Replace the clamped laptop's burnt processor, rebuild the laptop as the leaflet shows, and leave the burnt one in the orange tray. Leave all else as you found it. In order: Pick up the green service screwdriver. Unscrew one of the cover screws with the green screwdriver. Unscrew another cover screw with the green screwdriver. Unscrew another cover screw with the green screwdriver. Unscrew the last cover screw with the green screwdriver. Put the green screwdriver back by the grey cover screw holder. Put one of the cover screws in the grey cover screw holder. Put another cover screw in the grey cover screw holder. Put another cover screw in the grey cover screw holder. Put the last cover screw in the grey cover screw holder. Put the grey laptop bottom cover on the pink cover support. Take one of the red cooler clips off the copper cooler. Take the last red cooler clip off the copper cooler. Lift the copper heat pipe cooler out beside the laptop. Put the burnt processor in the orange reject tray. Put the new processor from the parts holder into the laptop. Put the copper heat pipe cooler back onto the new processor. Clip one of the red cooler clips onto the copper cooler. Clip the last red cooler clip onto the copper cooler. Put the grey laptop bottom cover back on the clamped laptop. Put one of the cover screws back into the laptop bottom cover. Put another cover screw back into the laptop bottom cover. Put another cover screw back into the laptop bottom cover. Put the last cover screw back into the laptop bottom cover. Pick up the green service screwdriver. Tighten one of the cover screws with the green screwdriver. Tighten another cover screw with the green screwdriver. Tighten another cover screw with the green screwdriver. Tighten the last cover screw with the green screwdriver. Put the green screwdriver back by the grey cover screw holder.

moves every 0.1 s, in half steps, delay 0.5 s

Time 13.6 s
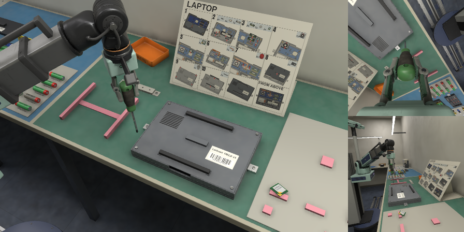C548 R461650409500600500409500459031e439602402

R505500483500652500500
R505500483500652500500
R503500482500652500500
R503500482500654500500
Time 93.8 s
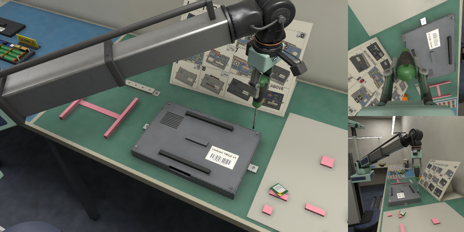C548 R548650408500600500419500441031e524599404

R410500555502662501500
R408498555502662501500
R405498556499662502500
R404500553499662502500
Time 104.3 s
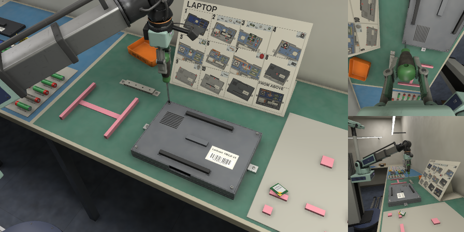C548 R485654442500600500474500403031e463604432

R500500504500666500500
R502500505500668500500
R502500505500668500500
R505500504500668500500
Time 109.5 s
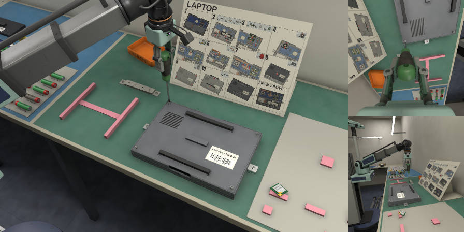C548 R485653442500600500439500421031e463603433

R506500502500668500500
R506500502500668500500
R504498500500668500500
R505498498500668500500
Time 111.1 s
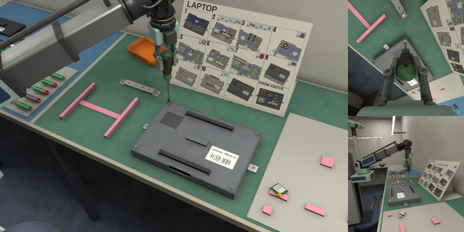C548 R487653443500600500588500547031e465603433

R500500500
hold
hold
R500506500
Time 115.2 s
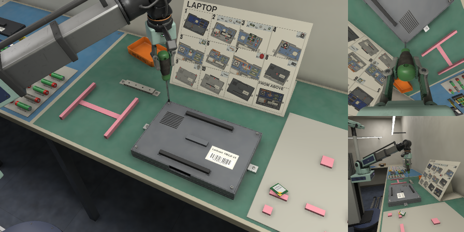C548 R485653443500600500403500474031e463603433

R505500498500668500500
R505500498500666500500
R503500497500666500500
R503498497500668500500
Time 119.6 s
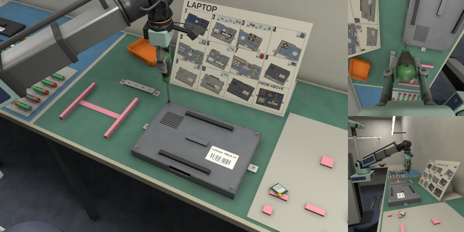C548 R485654442500600500474500403031e463604432

R422516604491502466500
R414526613488502460500
R410528616489502459500
R409530618489502459500
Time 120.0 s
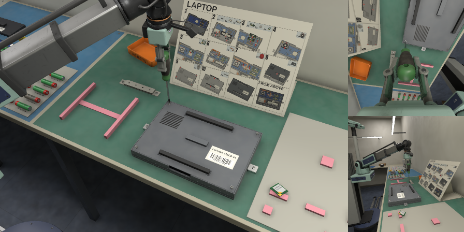C548 R485652443502600499474500403031e462602434

R409530618491502459500
R411528619491502459500
R411528619490500461500
R413532615490500461505
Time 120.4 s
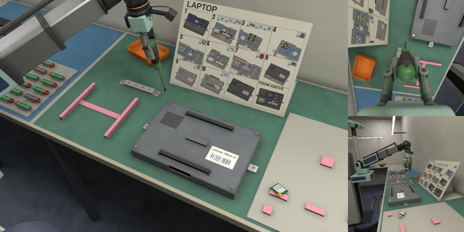C548 R476651455515599495473499404031e444603447

R423546600491500466500
R436562580492502473500
R456576553496500483500
R468582530498500490500
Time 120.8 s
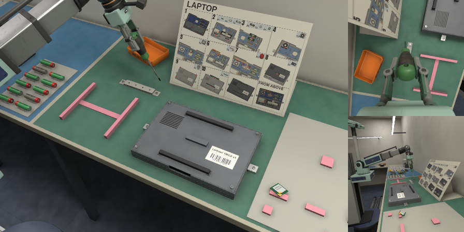C548 R460657475539591488471500404031e421611465

R464580518
R454576516
R450570516
R450578516
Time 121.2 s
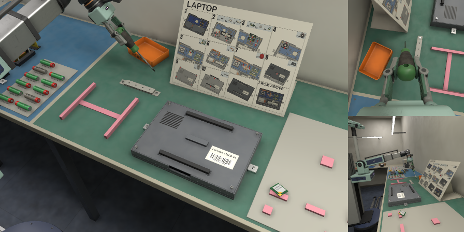C548 R448663492556581483471500404031e402621481

R458582513
R463574511
R466576509501500503500
R473576508
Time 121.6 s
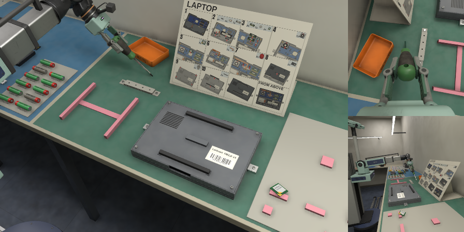C548 R443674496560578482471500404031e395633485

R478570506
R483560504
R490542504
R495524502499500502510
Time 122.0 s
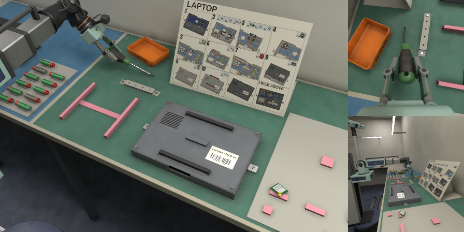C548 R435686498560578482471500404031e389642487

R497510501499502502509
hold
hold
hold
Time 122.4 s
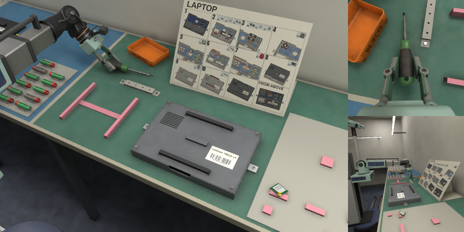C548 R431698499559578482471500404031e386652487

hold
hold
hold
R503470499503504499500
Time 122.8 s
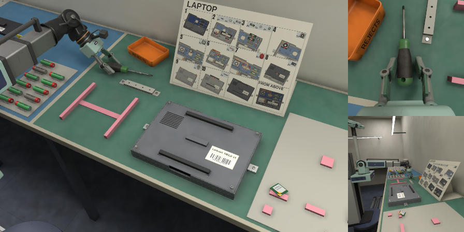C548 R431701500559579481470500404041e386654488

R504442495507510499500
R509430489512522496500
R513438484517532496500
R517458481522540494500
R519472480524546495500
R522484479526550494500
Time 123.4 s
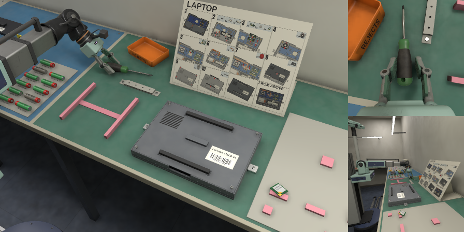C548 R431700500559579481470500405040e386653488

R525490476531558493500
R531496467539574490500
R539498460550594489500
R547498450560614486500
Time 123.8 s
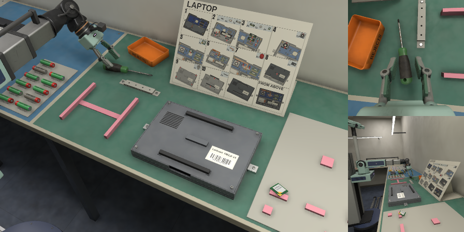C548 R432690498557579479457508410040e388645487

R553498446567628485500
R554500443572636484500
R555500441572640483500
R557500441570642482500
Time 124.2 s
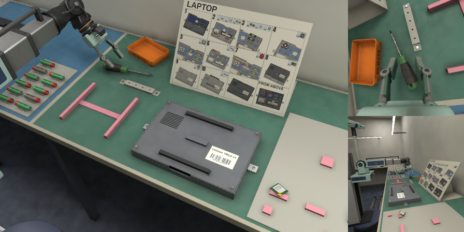C548 R436688494553581476433523430040e393642486

R557498441567644480500
R557498441562646481500
R558498440558648481500
R558500440553650481500
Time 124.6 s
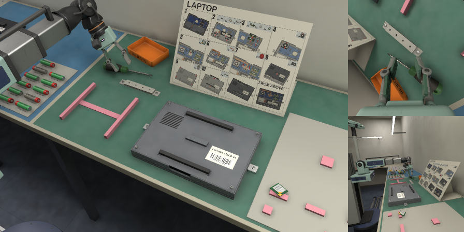C548 R444688486543586473410543494040e405640481

R560500440549652481475
R560500440544654484500
R560498440539656484500
R558498440536656487500
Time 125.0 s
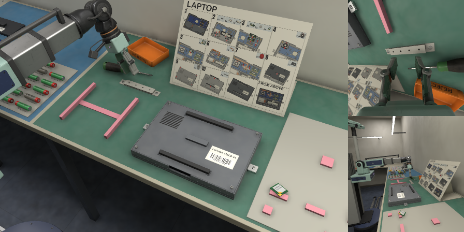C548 R451688478534591477434540563040e417637471

R558498440532658490500
R556498439531658493500
R557498441528658496500
R557498441527658498500
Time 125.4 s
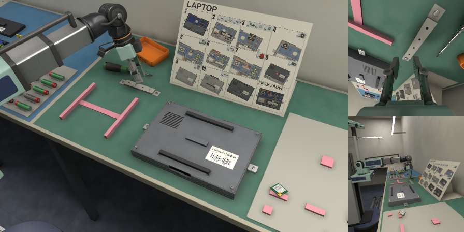C548 R462688468524595480516516597020e429635462

R556498443525656497500
R553498446524644499500
R546498452520628498500
R538500462518604499500
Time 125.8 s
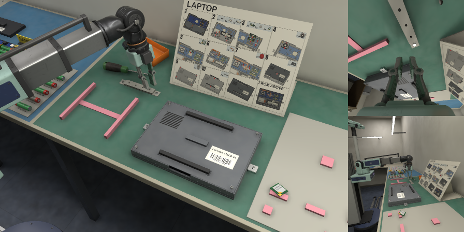C548 R470687459516597482578499563015e442634454

R529502471513580499500
R524512480511562500500
R518522484507548499500
R512530488504532500500
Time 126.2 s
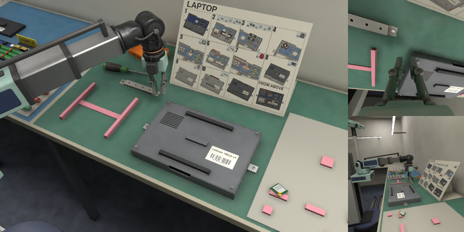C548 R478687450504599488598494483015e456633443

R505530493
R503522499
R500514500500502500484
hold
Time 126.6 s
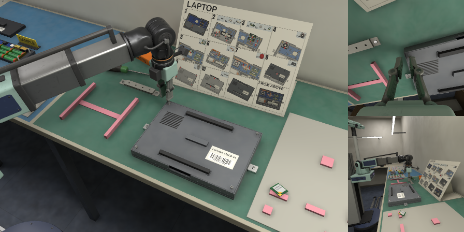C548 R484687444500600497574498433015e462633435

R500502500
hold
hold
hold
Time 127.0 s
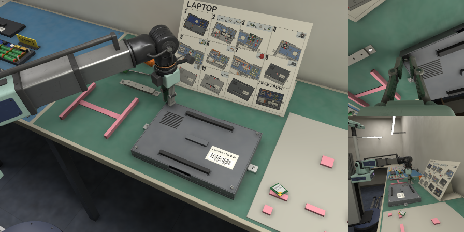C548 R486692443500600500562500421015e463636433

R500500500500452500500
R500500500500402500500
R500500500500360500500
R500500500500344500500
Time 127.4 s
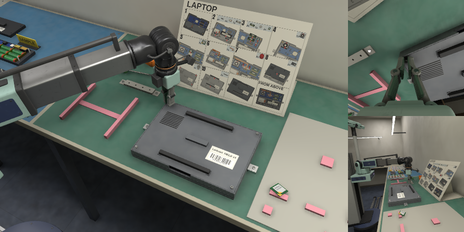C548 R486692443500600500561500421007e463637433

R500500500500336500500
R500500500500334500500
R500500500500334500500
R498500499500334500500
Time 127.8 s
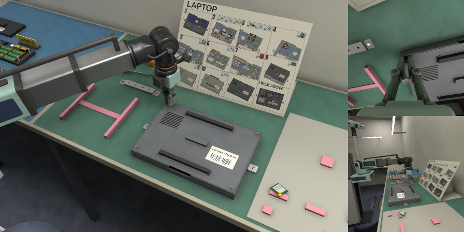C548 R486692443500600500581500441007e463637433

R498500499500334500500
R498500499500334500500
R500500500500334500500
R500500500500334500500
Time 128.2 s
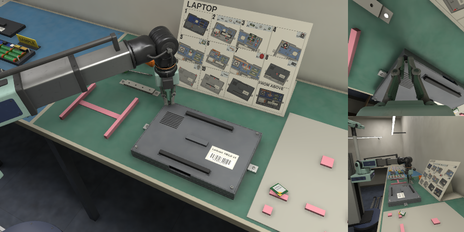C548 R486692443500600500597500523007e463637433

R500500500500332500500
R500500500500332500500
R500500500500332500500
R500500500498334499500
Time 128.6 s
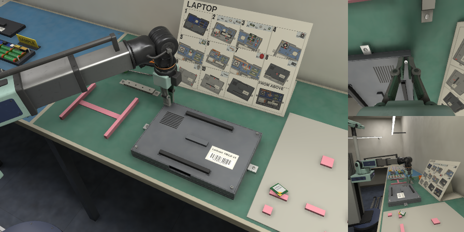C548 R486692443500600500544500590007e463637432

R500500500498334499500
R500500500498334499500
R500500500500334500500
R501498498500334500500
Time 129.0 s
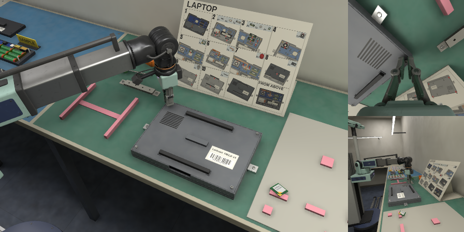C548 R486692443500600500457500590007e463637432

R500496500500334500500
R500494500500342500500
R500496500500382500500
R500498500500430500500
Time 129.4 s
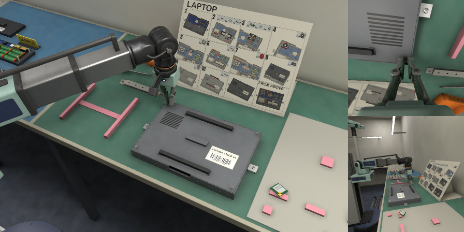C548 R486692443500600500403500524007e463637433

hold
hold
hold
hold
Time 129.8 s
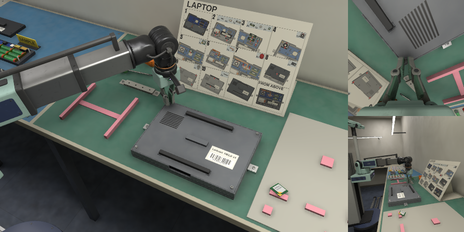C548 R486692442500600500419500442007e463636432

R497480503500506500500
R493462506500516500500
R486460514500532500500
R477472523500550500500
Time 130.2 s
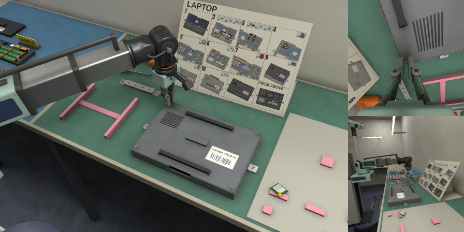C548 R486692442500600500433500426007e463636432

R464488535500578500500
R453494545500602500500
R443498554500626500500
R435500562499640502500
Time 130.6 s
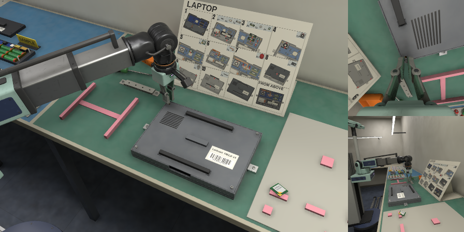C548 R485688443500600500429500429007e463634433

R432500565501650503500
R429500566502652501500
R429500566502654501500
R429500566500654500500
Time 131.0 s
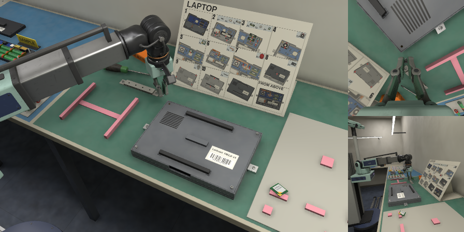C548 R480686448501600500407501464007e458631436

R431500567500652500500
R435500562500646500500
R443500554502628501500
R451502545502608501500
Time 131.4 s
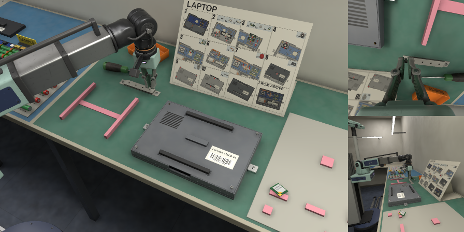C548 R470686458500600500408500540007e449631444

R461502536502586501500
R469504528500568500500
R475506524500558500500
R477508523500554500500
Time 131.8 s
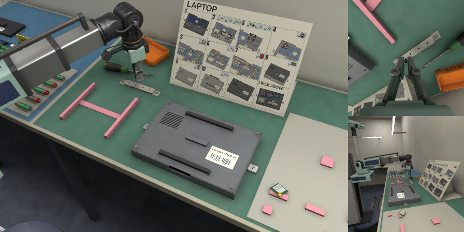C548 R460686467500600500456501590007e440631453

R477516523500552500500
R477524523502550501500
R480540518502542501500
R484550513502532501500
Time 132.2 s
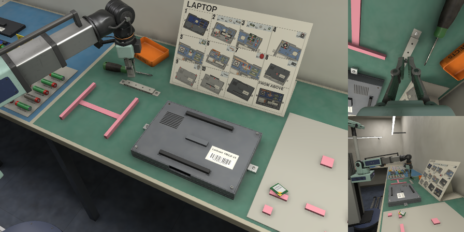C548 R453686474500600500511500599007e434632458

R490544509500520500500
R496528505
hold
hold
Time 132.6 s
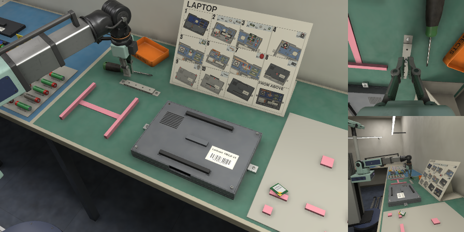C548 R449689477500600500538500593007e431633461

hold
hold
R501508498
R501516498
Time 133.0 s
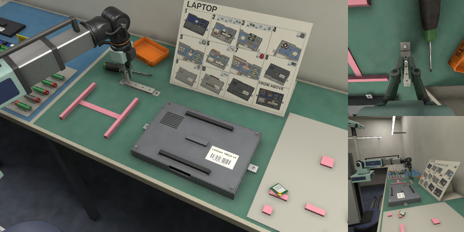C548 R448695479500600500548500588007e429639462

R501520498
R501518498
R501512498
hold
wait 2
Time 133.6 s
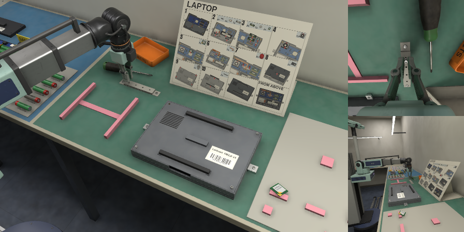C548 R448696479500600500548500588007e429640462

R500500500500500500510
R500500500500500500508
hold
hold
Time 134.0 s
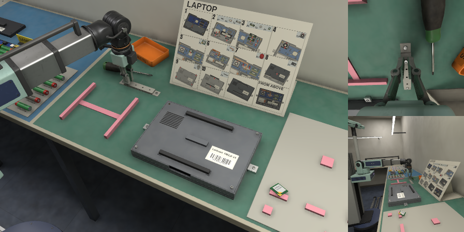C548 R448699478500600500548500588007e429642462

hold
hold
hold
hold
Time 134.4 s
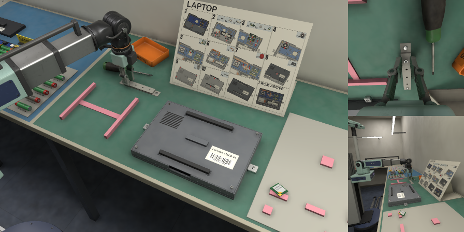C548 R448699478500600500548500588017e429642462

R509468495500506500500
R521440485500514500500
R545434469500528500500
R570448451500542500500
R598470432500560500500
R621486418500574500500
R636494407500584500500
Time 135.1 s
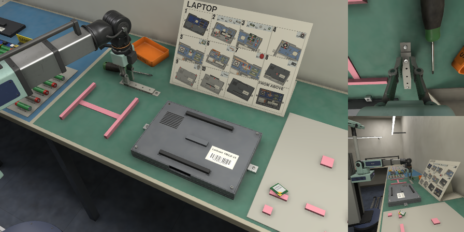C548 R448697478500600500549500587015e429642462

R643496402500588500500
R646498399500590500500
R647498397498590499500
R647498397498590499500
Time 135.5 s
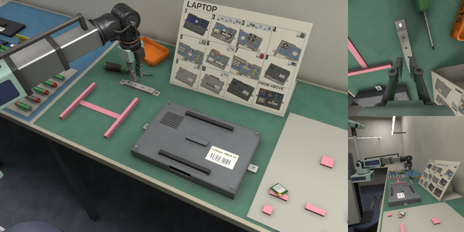C548 R457689472500600500564500577015e437634457

R647498397498590499500
R647498397500590500500
R646498399500590500500
R646498399500590500500
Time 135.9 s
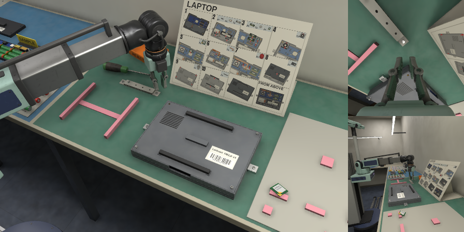C548 R479688458500600501592500540015e457633445

R646498399498590499500
R647498397498592499500
R647498397498590499500
R644498400498590499500
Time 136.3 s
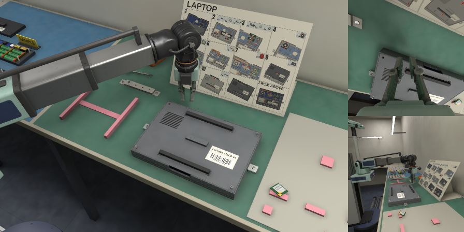C548 R504688440500600500599501486015e479633432

R635500405498584499500
R614512420498572499500
R589522438501556498500
R556530460501536498500
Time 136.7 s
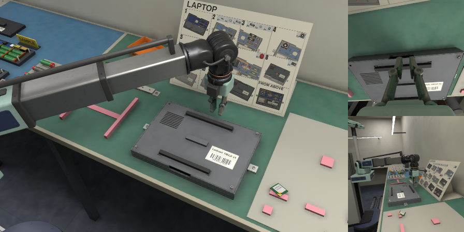C548 R527687424499600500581501441015e501632419

R530530480
R510522491
R503512497498502499484
hold
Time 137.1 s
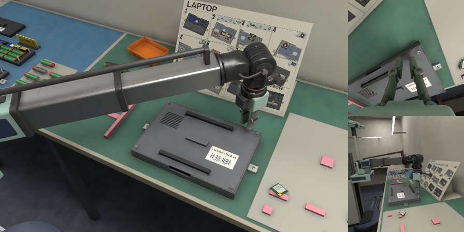C548 R547688410499600500549500413015e521632407

hold
hold
hold
hold
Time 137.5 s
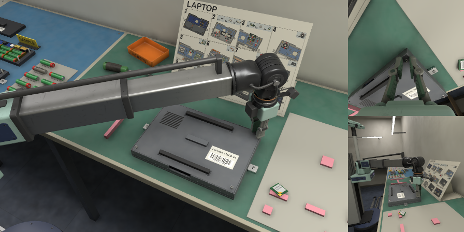C548 R553692406500600500538500408015e528636402

hold
hold
R500500500502450501500
R500500500502400501500
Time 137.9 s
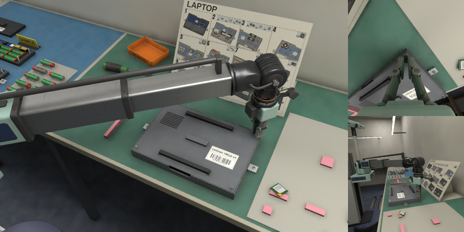C548 R553693406500600500538500408007e528637403

R500500500502360501500
R500500500500344500500
R500500500500336500500
R500500500500334500500
R500500500500334500500
R500500500500334500500
